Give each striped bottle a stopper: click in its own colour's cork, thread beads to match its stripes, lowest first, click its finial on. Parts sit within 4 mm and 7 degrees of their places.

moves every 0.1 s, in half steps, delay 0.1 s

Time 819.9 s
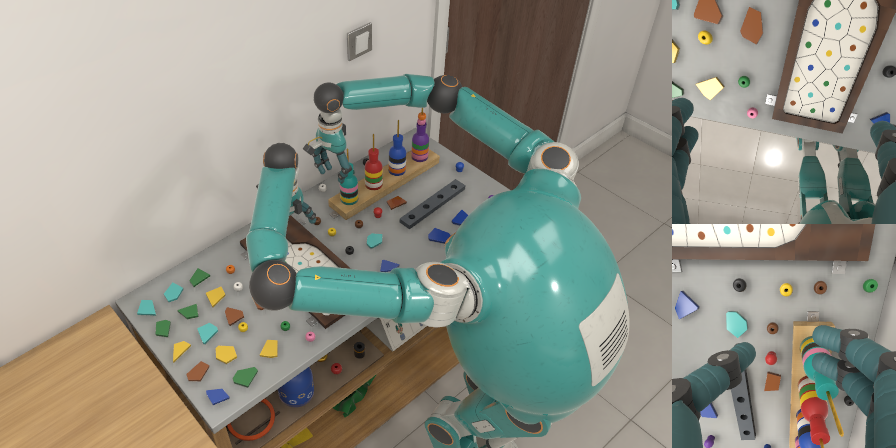C546 R483807591500600500435500576042t500470646i512529646m488529646e555757609 L460796532501600500566500575126t500575645i512426647m488426647e458751458

R493602494
R500606502
R500606500
R500606500
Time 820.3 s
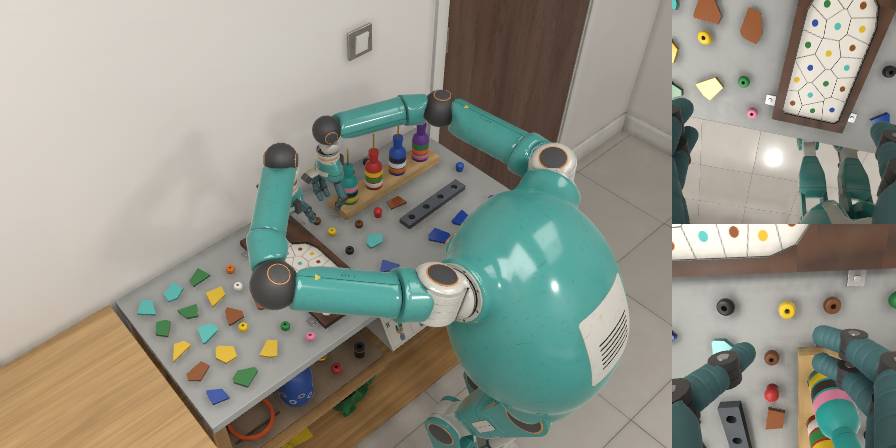C546 R482827591500600500436500577042t500470646i512529646m488529646e554766610 L460796532501600500566500575126t500575645i512426647m488426647e458751458

R500600500e497548497
R500578500
R500552500
R500528500
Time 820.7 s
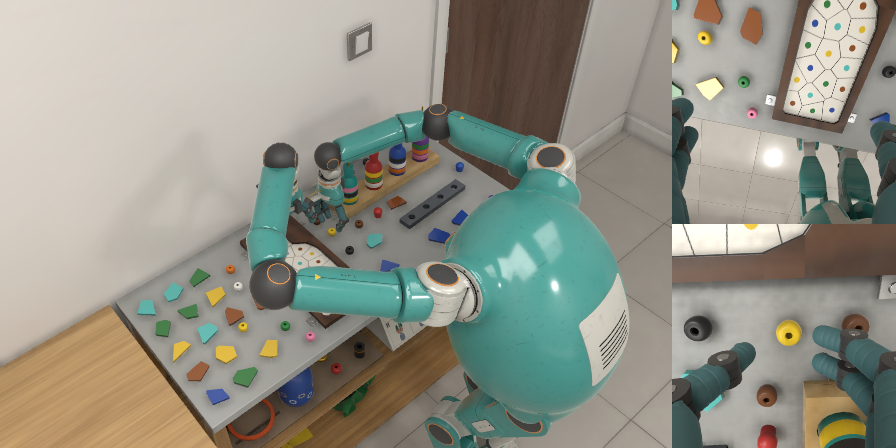C546 R482847590500600500436500577042t500470646i512529646m488529646e554778610 L460796532501600500566500575126t500575645i512426647m488426647e458750458

R500508500
hold
hold
R500506502t500505500i500496500m500496500
R501514502500500498500i500495500m500495500
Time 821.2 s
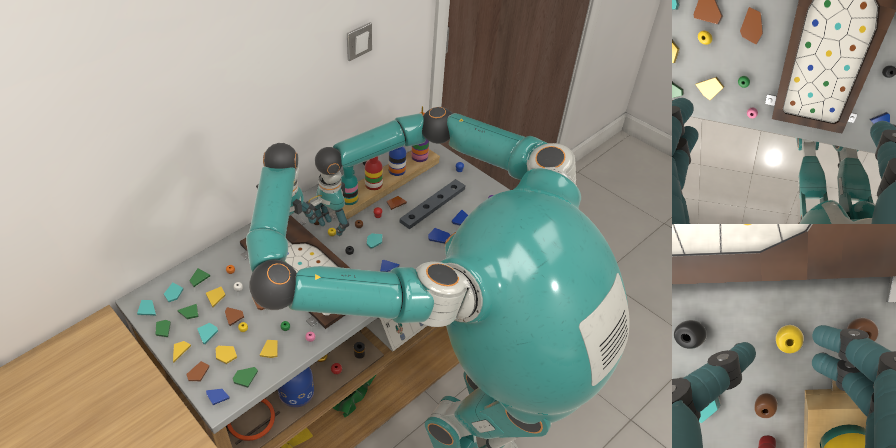C546 R482848590499600500436500577042t500470646i512529646m488529646e554779610 L460796532501600500566500575126t500575645i512426647m488426647e458750458

R501520502t500506500
R500520502t500506500i500495500m500495500
R500520500t500506500i500495500m500496500
R500518500t500506500m500495500
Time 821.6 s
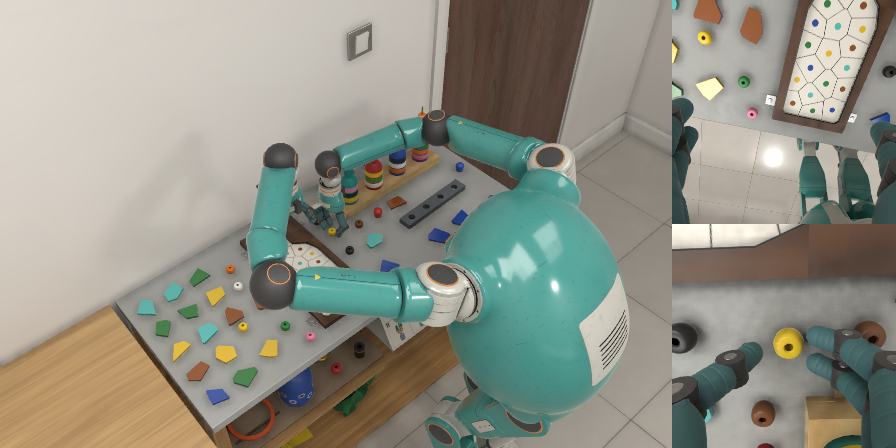C546 R482853591500600500436500577029t500477646i512523646m488523646e553782609 L460796532501600500566500575126t500575645i512426647m488426647e458750458

R500510500t500505500i500495500m500496500
Rt500505500i500495500m500496500
Rt500505500m500496500
Rt500506500i500495500m500496500
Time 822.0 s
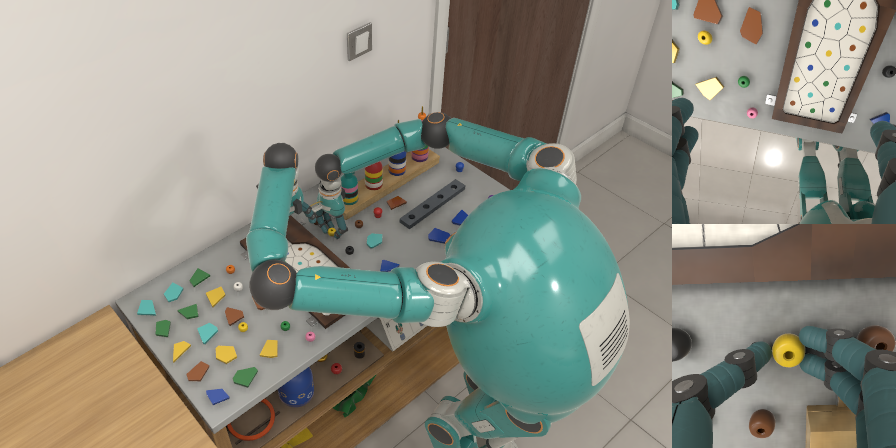C546 R482854591500600500436500577018t500483646i512518647m488518646e553783609 L460796532501600500566500575126t500575645i512426647m488426647e458750458

Rt500501499i500501500m500498500
Rt500505498i500496499m500497499
R500500502t500510495i500493497m500493497
R500492500t500514494i500489496m500490496
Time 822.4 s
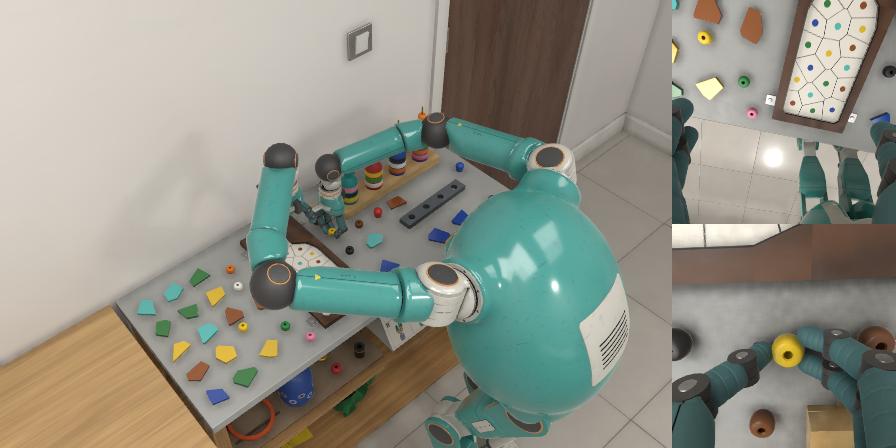C546 R482854591500600500436500577016t500484646i512517647m488517647e553783609 L460796532501600500566500575126t500575645i512426647m488426647e458750458

R500472500
R500450500
R500426500
R500406500e503444507
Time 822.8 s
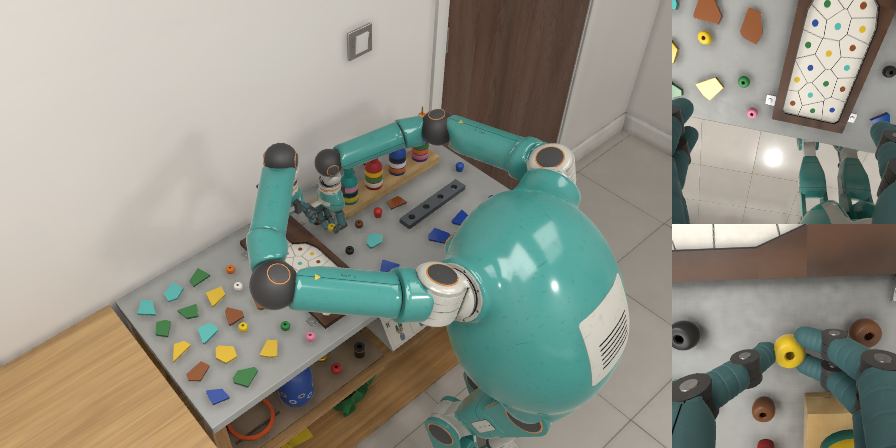C546 R482847591500600500436500577012t500487644i512516646m488516646e554777610 L460796532501600500566500575126t500575645i512426647m488426647e458750458

R501398502t500510496e503438505
R504398507500502500500
R508398518500506500500
R512402527500510500500
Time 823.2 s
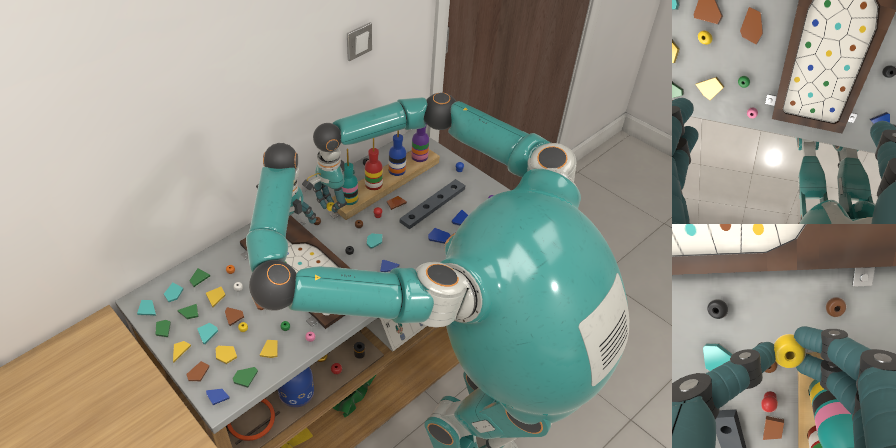C546 R483827592500600500437500577012t500487645i512516646m488516646e555768611 L460796532501600500566500575126t500575645i512426647m488426647e458750458

R519408541500516500500
R525416553500518498500
R529424562499522498500e527460515
R530428566500524500500e531460515
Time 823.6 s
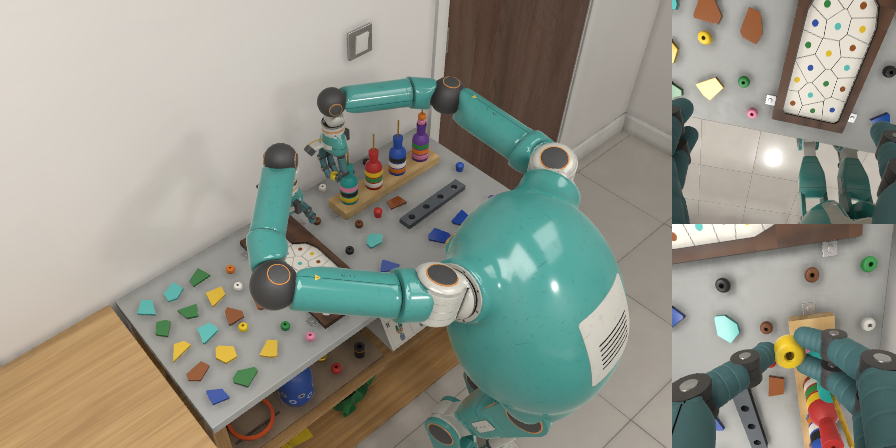C546 R487804602500600500447500585012t500487645i512515646m488516646e561756615 L460796532501600500566500575126t500575645i512426647m488426647e458751458

R533434571500526500500e534462514
R532442567500524500500e526472512
R522476548500516498500e519488508
R512512529500510498500e508510510
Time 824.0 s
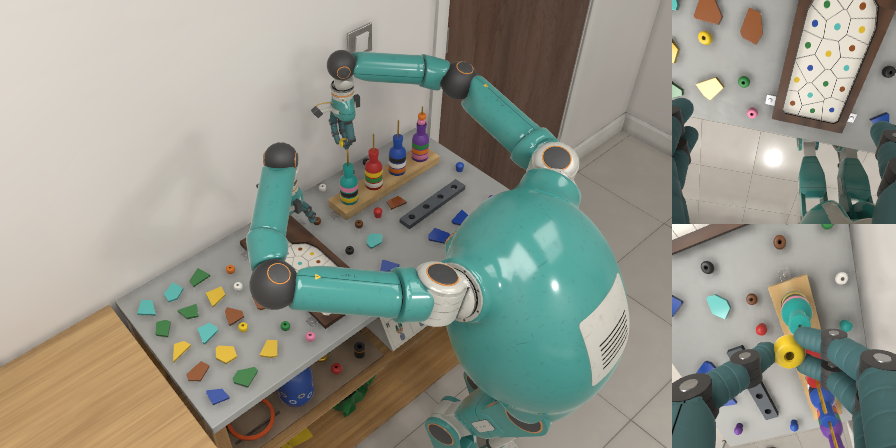C546 R493791615499600500462500592012t500487645i512515646m488516646e566750617 L460796532501600500567500575126t500575645i512426647m488426647e458750458

R503508513e505504505
hold
hold
hold
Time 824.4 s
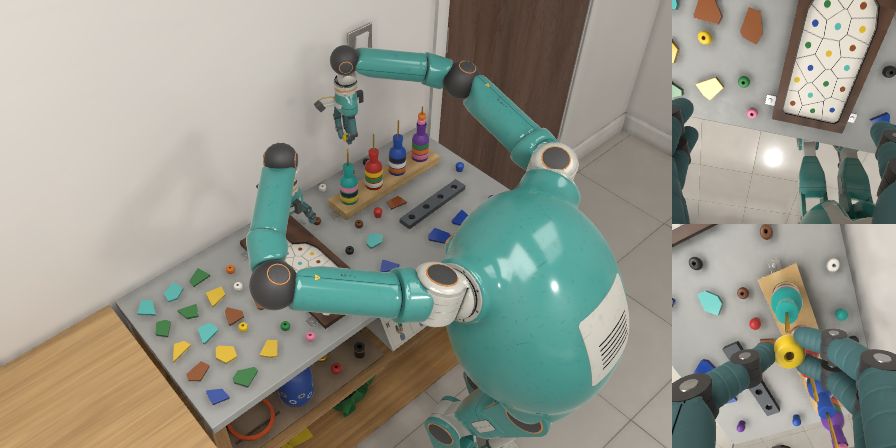C546 R495793619500600500466500594012t500487645i512515646m488516646e568751618 L460796532501600500566500575126t500575645i512426647m488426647e458750458

R500502500
hold
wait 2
R500502500
hold
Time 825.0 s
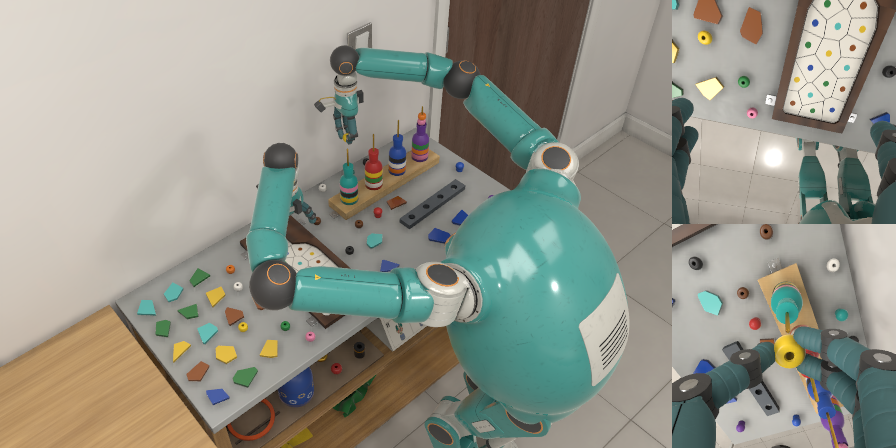C546 R495793619500600500466500594012t500487645i512515646m488516646e568751618 L460796532501600500566500575126t500575645i512426647m488426647e458751458

hold
hold
R500512500
R500526500
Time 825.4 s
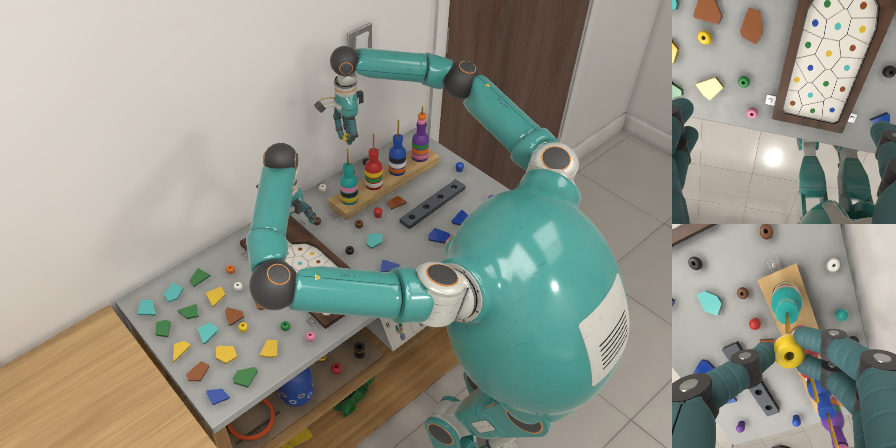C546 R495794619500600500466500594012t500487645i512515646m488516646e568751619 L460796532501600500566500575126t500575645i512426647m488426647e458751458

R500532500500500502500
R500528500
R500524500
R500522500
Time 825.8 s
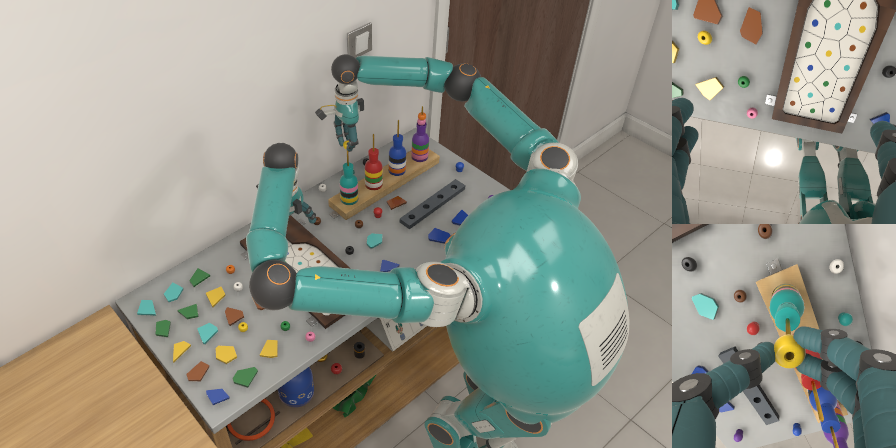C546 R495801619499600500466500594012t500487645i512515646m488516646e569755620 L460796532501600500566500575126t500575645i512426647m488426647e458751458

R500532500
R500540500
R500544500
R500544500
